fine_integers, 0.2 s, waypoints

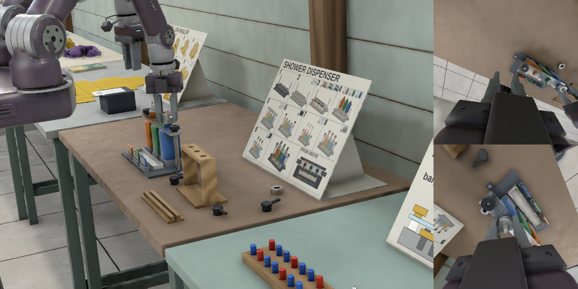R 414 29 142, 0 0 -100, -87 49 0, 30. L 405 293 252, 1 0 -100, 31 -95 0, 28. Base. Camera -170 -1814 615, 35 89 -28, 92 -38 -7
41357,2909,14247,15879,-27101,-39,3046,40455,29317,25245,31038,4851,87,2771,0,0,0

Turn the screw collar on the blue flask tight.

41344,2918,14187,11695,-29141,-31,4246,40457,29319,25243,31043,4852,97,2771,-9,0,0
